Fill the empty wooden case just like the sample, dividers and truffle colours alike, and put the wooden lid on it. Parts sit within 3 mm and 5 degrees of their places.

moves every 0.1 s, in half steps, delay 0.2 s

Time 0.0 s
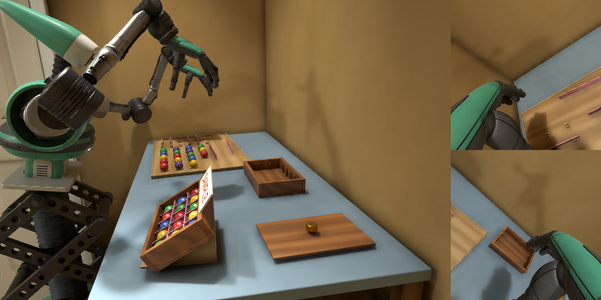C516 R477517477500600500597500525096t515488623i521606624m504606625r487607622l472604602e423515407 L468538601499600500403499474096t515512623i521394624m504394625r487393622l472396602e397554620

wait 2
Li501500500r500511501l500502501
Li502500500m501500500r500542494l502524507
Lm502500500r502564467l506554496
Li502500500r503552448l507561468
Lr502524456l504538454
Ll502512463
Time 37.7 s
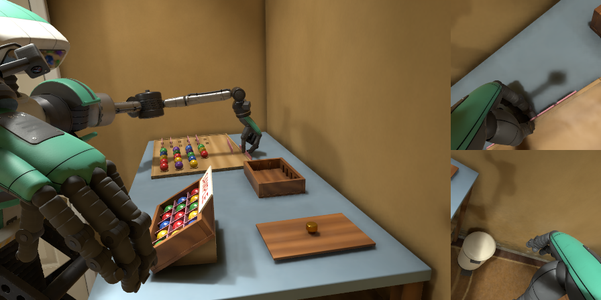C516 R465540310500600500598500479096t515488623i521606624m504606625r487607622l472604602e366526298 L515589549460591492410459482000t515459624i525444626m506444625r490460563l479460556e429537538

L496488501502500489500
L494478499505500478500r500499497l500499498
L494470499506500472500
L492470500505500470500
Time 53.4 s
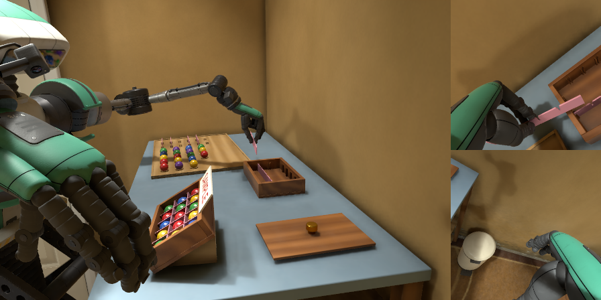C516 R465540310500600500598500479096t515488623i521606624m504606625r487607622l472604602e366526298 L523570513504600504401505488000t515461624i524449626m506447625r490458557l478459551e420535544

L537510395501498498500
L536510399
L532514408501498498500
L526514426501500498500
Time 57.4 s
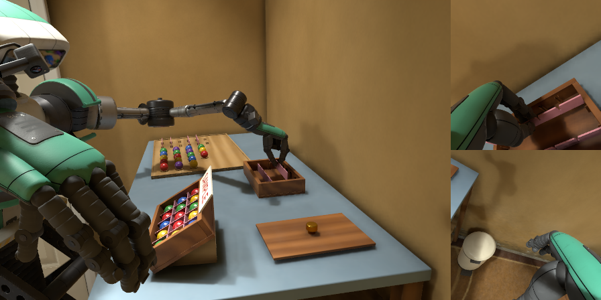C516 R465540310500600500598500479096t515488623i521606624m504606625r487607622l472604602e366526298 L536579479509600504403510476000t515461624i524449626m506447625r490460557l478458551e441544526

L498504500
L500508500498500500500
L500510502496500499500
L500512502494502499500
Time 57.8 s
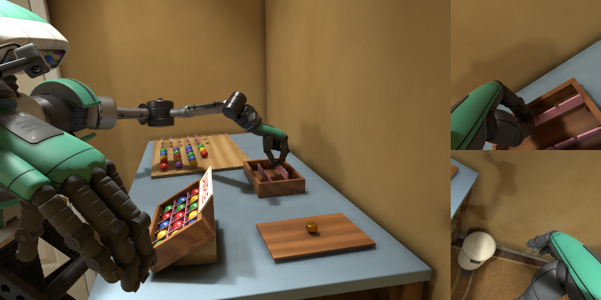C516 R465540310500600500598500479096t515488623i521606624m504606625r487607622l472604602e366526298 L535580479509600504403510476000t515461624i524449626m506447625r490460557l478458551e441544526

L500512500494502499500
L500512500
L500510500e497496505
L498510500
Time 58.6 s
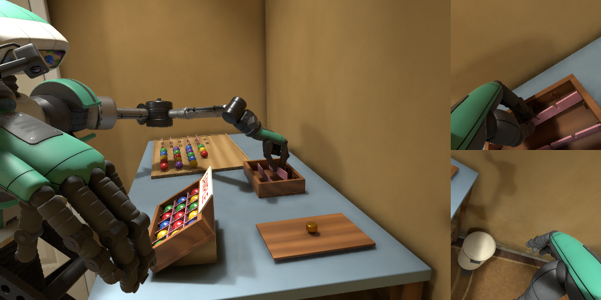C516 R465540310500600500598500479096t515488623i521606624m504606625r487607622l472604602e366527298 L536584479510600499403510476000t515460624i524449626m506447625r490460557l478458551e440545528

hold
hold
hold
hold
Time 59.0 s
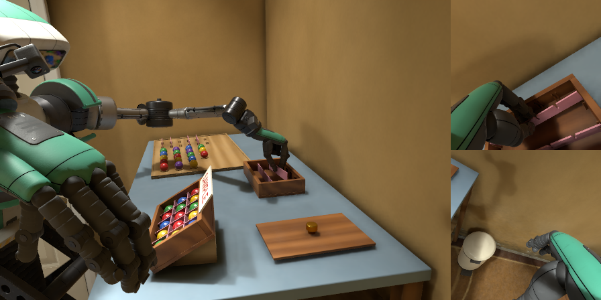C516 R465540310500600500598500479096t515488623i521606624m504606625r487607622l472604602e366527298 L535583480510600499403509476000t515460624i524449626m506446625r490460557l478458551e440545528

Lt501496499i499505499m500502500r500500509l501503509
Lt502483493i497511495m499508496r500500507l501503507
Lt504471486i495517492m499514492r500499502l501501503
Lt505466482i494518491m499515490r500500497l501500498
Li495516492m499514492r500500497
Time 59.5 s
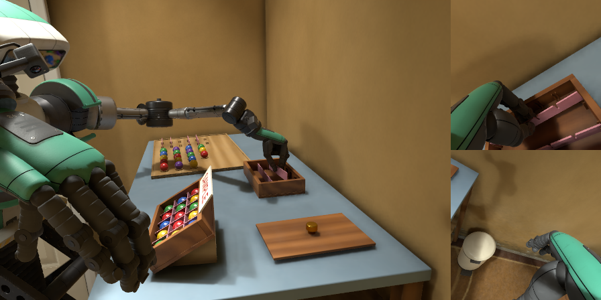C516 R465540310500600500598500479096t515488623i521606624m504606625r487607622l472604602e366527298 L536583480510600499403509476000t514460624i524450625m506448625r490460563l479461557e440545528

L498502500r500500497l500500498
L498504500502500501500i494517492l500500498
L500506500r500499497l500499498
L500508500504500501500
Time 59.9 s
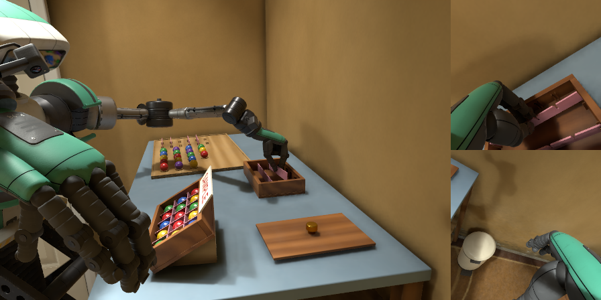C516 R465540310500600500598500479096t515488623i521606624m504606625r487607622l472604602e366527298 L536583479510600499403510476000t514459624i524450626m504448625r490460560l479460554e440545527

L500512500
L500514500504500501500t506468483i494518491r500499498l500499498
L500516500
L500518500505500503500
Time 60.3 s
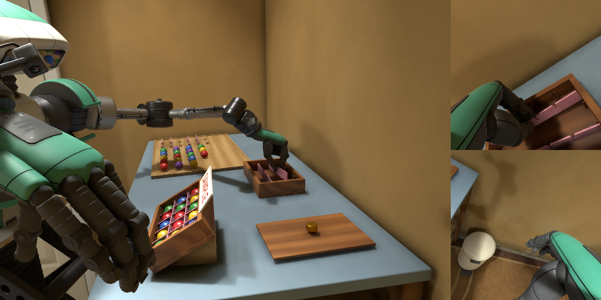C516 R465540310500600500598500479096t515488623i521606624m504606625r487607622l472604602e366527298 L536584479510599502403510477000t514459624i524450626m504448625r490459558l479460553e440545527

L498520500505500503500m501514491r499499499
L500508500504500501500
L498502499504500499500
L498504499
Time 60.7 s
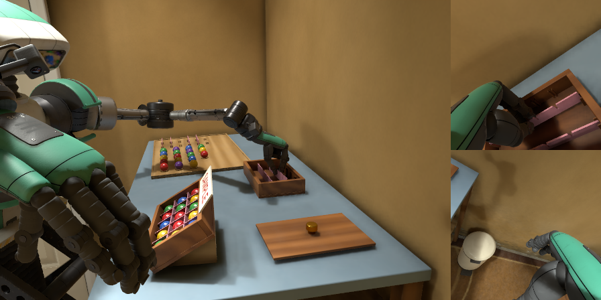C516 R466541310500600500598500479096t515488623i521606624m504606625r487607622l472604602e366527298 L536587479509600505403509477000t514459624i524450626m505448624r490458556l478459551e441546526

L500506498502500500500
L500508500504500501500
L500506500
L500504500504500501500
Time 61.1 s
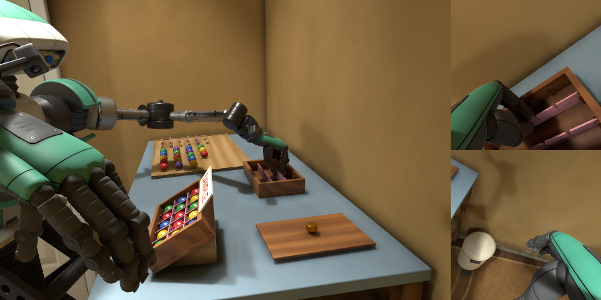C516 R465540310500600500598500479096t515488623i521606624m504606625r487607622l472604602e366527298 L535588479509599507403510477000t514459624i524450626m505447624r490458556l478459551e441546525

hold
hold
hold
Lt503483493i497510496m500507496
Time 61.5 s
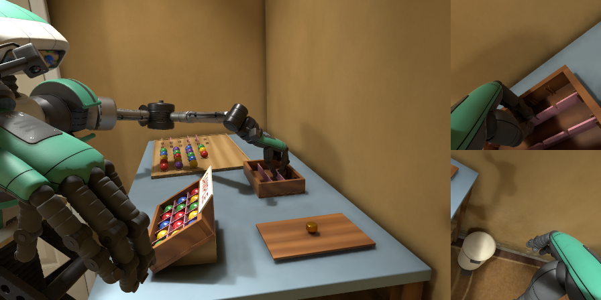C516 R465540310500600500598500479096t515488623i521606624m504606625r487607622l472604602e366527298 L536588479508599509403510477000t514459624i524450626m505447624r490458556l478459551e442546525

L500502500t500499500i500500501m500501500
L500500500t500501500i500499500m500499500
L500494500t500501500i500499500m500499500
L500480500t500501500i500498500m500498500
L497464505t500502500i500498500m500498500
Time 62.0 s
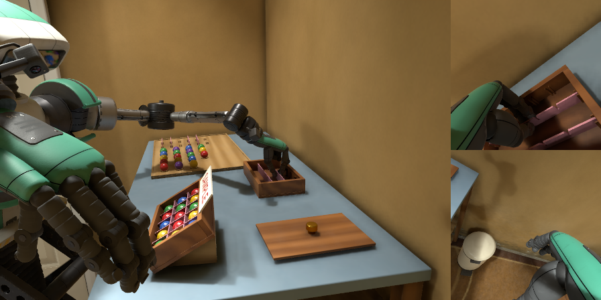C516 R465540310500600500598500479096t515488623i521606624m504606625r487607622l472604602e366527298 L536588479508599509403510477000t514462624i524448626m505446625r490458556l478459551e442546525

L490448519498500500500t501508500i500486501m500492500r500500503l500500502
L478442538t501508500i500489500r500501504l500501503
L464456566t501505500i500493499m501495500r500502507l501502506
L453476587499502502500
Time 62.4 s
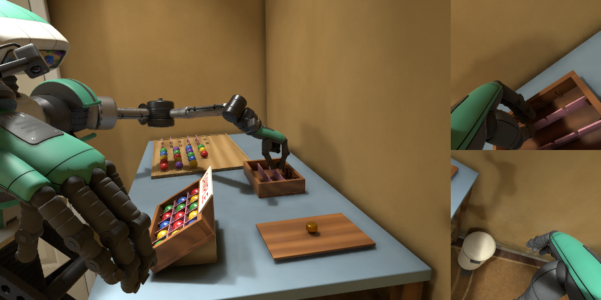C516 R465540310500600500598500479096t515488623i521606624m504606625r487607622l472604602e366527298 L534579483508599508403510477015t514468624i524437627m505439625r490458558l478459553e440543528

L445490599r500500504l500500503
L444490602497500503500r500500502l500500502
L443492600r500500502l500500502
L445492599499500502500
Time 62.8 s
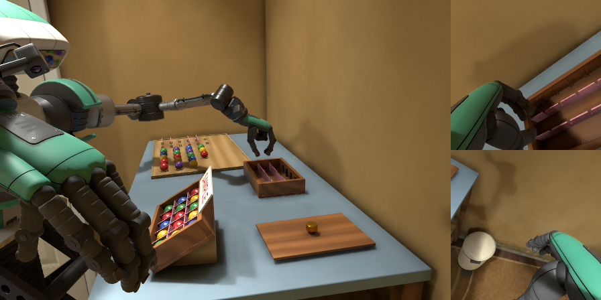C516 R465540310500600500598500480096t515488623i521606624m504606625r487607622l472604602e366527298 L523575501507599507403509478017t515469624i524437625m506438625r490459564l478460557e425539541

L445492599499502502500r500500502
L446492601497502503500l501500501
L446494601
L446496601499500502500e416468520
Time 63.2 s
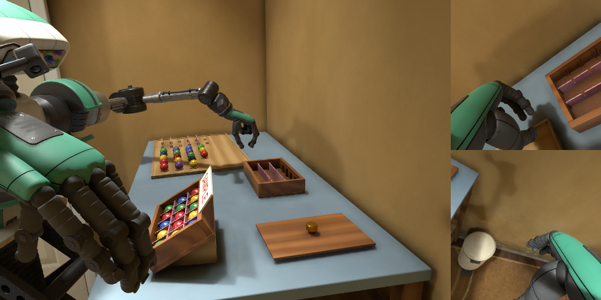C516 R465540310500600500598500479096t515488623i521606624m504606625r487607622l472604602e366527298 L510573524506600505403507478017t515469624i524437625m506438625r490460566l479461559e407531550

L443498600499500502500e421474512
L443498600497502503500e428476507
L443502600e433474501
L446502601499500502500
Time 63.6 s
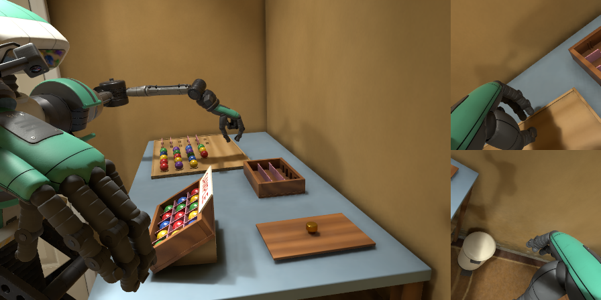C516 R465540310500600500598500479096t515488623i521606624m504606625r487607622l472604602e366526298 L500573541504600504402505479017t515469624i524437625m506438625r490460566l479461560e390525552

L446504601499500502500
L446504601499500502500
L445506599499502502500
L445508599499502502500
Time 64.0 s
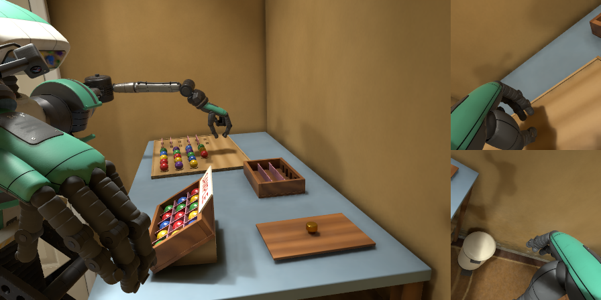C516 R465540310500600500598500479096t515488623i521606624m504606625r487607622l472604602e366527298 L489574562503600503402503479017t515469624i524437625m506438625r490460566l479461560e379521552

L445510599499500502500
L445510599499500502500
L445510599499500502500
L445512599
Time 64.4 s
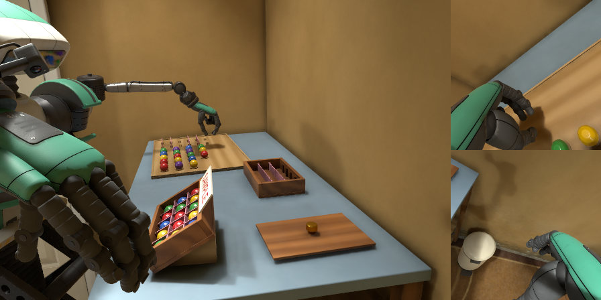C516 R465540310500600500598500479096t515488623i521606624m504606625r487607622l472604602e366527298 L477576582501600501402502480017t515469624i524437625m506438625r490460566l479461560e373521551

L448516592499502502500
L456518582
L467516561498500500500
L477512542
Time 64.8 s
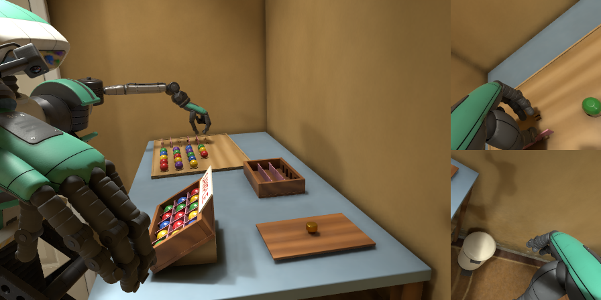C516 R465540310500600500598500479096t515488623i521606624m504606625r487607622l472604602e366527298 L467579600500600500402500481017t515469624i524437625m506438625r490460566l479461560e373525551

L486508520500500502500
L496502507
hold
hold
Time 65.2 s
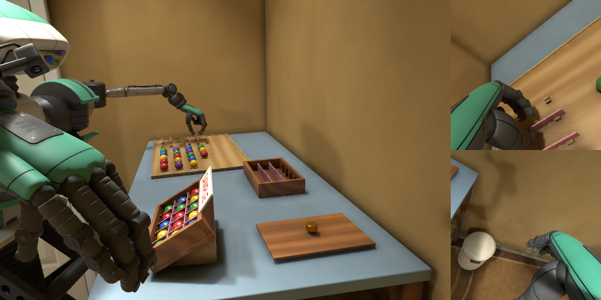C516 R465540310500600500598500479096t515488623i521606624m504606625r487607622l472604602e366527298 L463580606500600500402500481017t515469624i524437625m506438625r490460566l479461560e374526552

L501514498
L501528498
L501534498
L500530500
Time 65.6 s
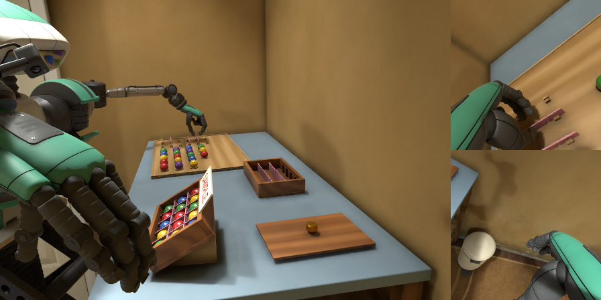C516 R465540310500600500598500479096t515488623i521606624m504606625r487607622l472604602e366527298 L464583606499600500402499481017t515469624i524437625m506438625r490460566l479461560e374527552

L500518500
hold
hold
hold
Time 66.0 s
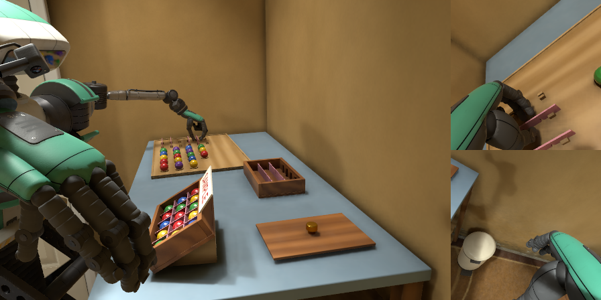C516 R465540310500600500598500479096t515488623i521606624m504606625r487607622l472604602e366527298 L464587606500600500402499481017t515469624i524437625m506438625r490460566l479461560e375528552

L498500500
Lt500496500i500505500m500504500
hold
Lt500496500i500505500m500504500
Lt500496500i500505500m500504500
Li500505500m500504500
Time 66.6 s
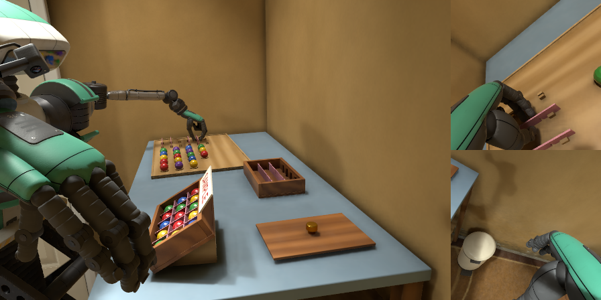C516 R465540310500600500598500479096t515488623i521606624m504606625r487607622l472604602e366527298 L463587606500600500402499481010t515466624i524441625m506441625r490460566l479461560e375528552

Lt500496500i500505500m500504500
Lt500496500i500505500m500504500
Lt500496500m500504500
L500490500t500499500i499502499m500500499
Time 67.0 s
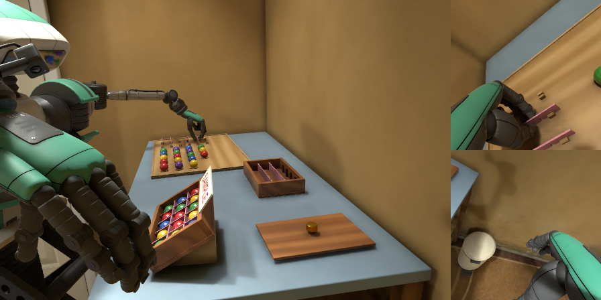C516 R465540310500600500598500479096t515488623i521606624m504606625r487607622l472604602e366527298 L463587606500600500402499481001t515462624i524446626m506446625r490460566l479461560e375528552

L500476500t501495498i498503498m500501499r500500498l500500499
L500458498500504500500t501490496i498505498m500503498r500500497l500500497
L503444495500508500500
L513442476500518498500m499504498r500500497l501500497
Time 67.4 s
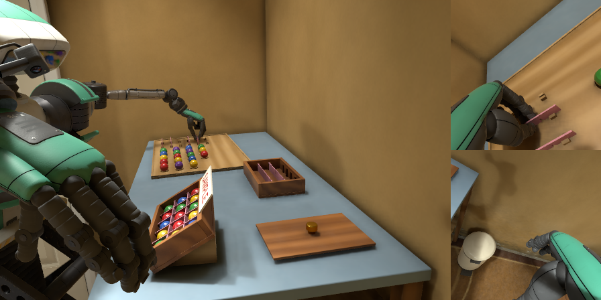C516 R465540310500600500598500479096t515488623i521606624m504606625r487607622l472604602e366527298 L464584606500600500402499481000t515461624i524448625m506446625r490460565l479461559e374527552

L530450444500528498500i499505498r500500497l501499498
L546464417501536498500l501499498
L554478405501540498500r500500497l500500498
L557488400499540496500
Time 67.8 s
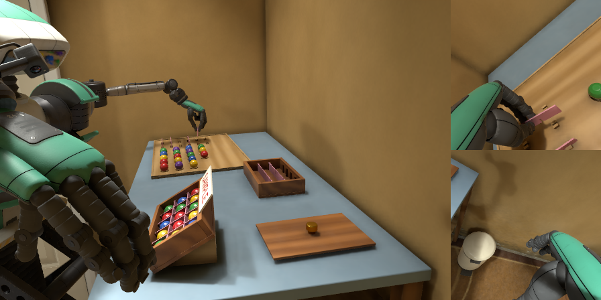C516 R465540310500600500598500479096t515488623i521606624m504606625r487607622l472604602e366527298 L468574598501600500400501495000t515460624i524448625m506447625r490460562l479460556e375526552

L556490398499540496500r500499497l500500498
L555490401499540496500
L555490401500542498500
L557492400500540498500r500499498l500499498
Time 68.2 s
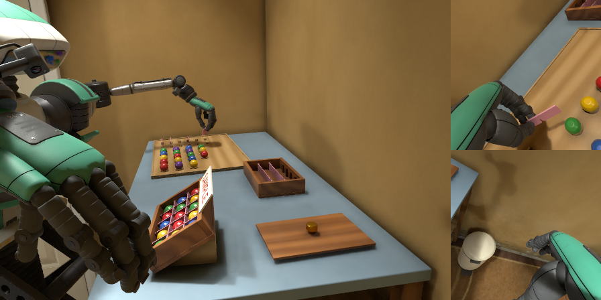C516 R465540310500600500598500479096t515488623i521606624m504606625r487607622l472604602e366527298 L481571576503600500404503527000t515460624i524448625m506447625r490459558l479460553e380527552

L556496398499540496500
L556496398501540496500
L555498401501540496500r500499499l500499499
L557500400499540496500
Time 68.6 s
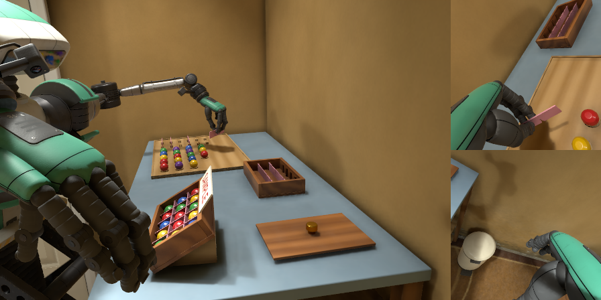C516 R465540310500600500598500479096t515488623i521606624m504606625r487607622l472604602e366527298 L491570558505600499414505550000t515460624i524448625m506447625r490458557l478459551e390529553

L557502400500540498500
L557502400500540498500
L555504401501540496500
L555508401501540496500
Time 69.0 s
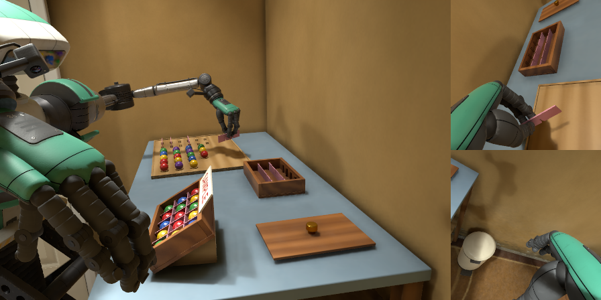C516 R465540310500600500598500479096t515488623i521606624m504606625r487607622l472604602e366527298 L503570538506600498431506573000t515460624i524448625m506447625r490458556l478458551e405531550

L554508399501540496500e586506463
L556508398499540496500
L557508400501540496500
L554514405501538496500
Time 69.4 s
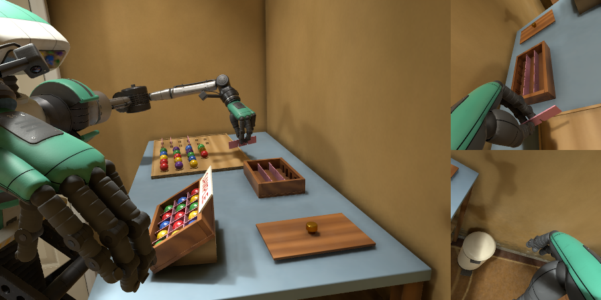C516 R465540310500600500598500479096t515488623i521606624m504606625r487607622l472604602e366526298 L514572517507600496455507589000t515460624i524448625m506447625r490458556l478458551e422533543

L551514410501536496500
L542514424500528498500
L530512446500518498500
L517508469500510498500
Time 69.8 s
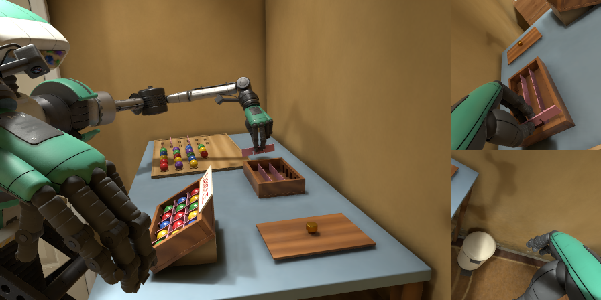C516 R465540310500600500598500479096t515488623i521606624m504606625r487607622l472604602e366526298 L525574498508599494480508598000t515460624i524448625m506447625r490458556l478458551e439535530

hold
L500500498
hold
hold
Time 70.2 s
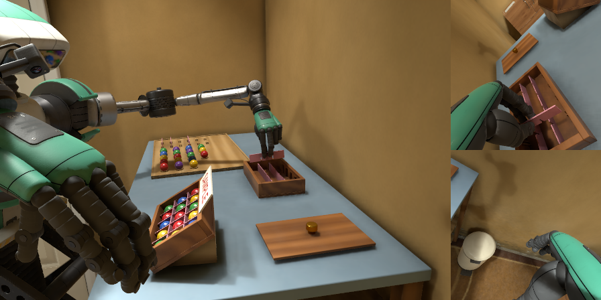C516 R465540310500600500598500479096t515488623i521606624m504606625r487607622l472604602e366526298 L529576493508599493487508599000t515460624i524448625m506447625r490458556l478458551e442535526

Lt501492497r499501500
hold
hold
Lr500501501
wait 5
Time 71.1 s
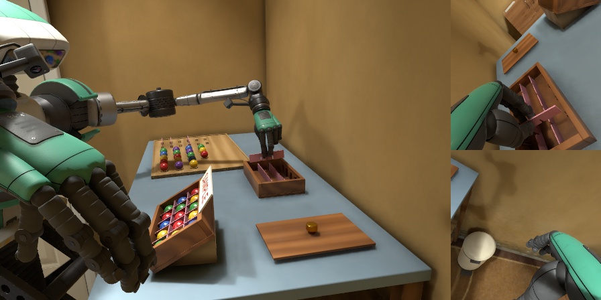C516 R465540310500600500598500479096t515488623i521606624m504606625r487607622l472604602e366526298 L529576493509599493486508599000t515460624i524448625m506447625r490459557l478458551e442535526

L500500500500498500500
L500502502500494500500
L499504502500492498500
L499504502498490499500
L499504502498492499500
L500504500
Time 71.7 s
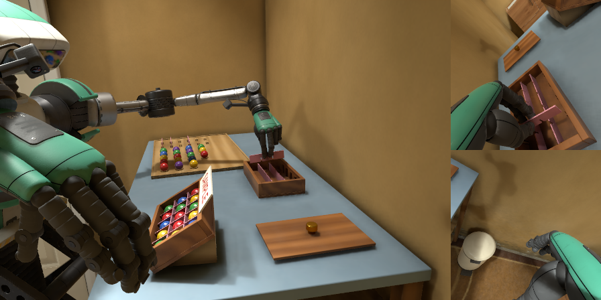C516 R465540310500600500598500479096t515488623i521606624m504606625r487607622l472604602e366526298 L529577493509599493481508598000t515460624i524448625m506447625r490459557l478458551e441536528

L500506500
L500508500
L498508500
L496508501
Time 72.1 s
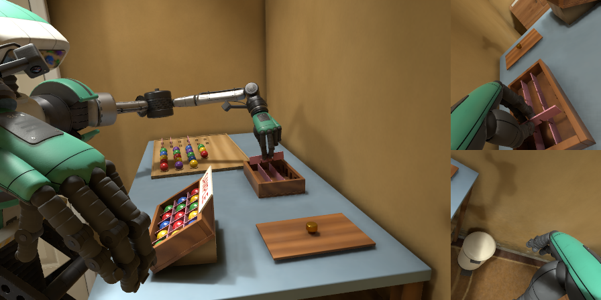C516 R465540310500600500598500479096t515488623i521606624m504606625r487607622l472604602e366526298 L529578493510599493480509598000t515460624i524448625m506447625r490459557l478458551e440536529

L496506499
L496504499
L496502499
L498502500
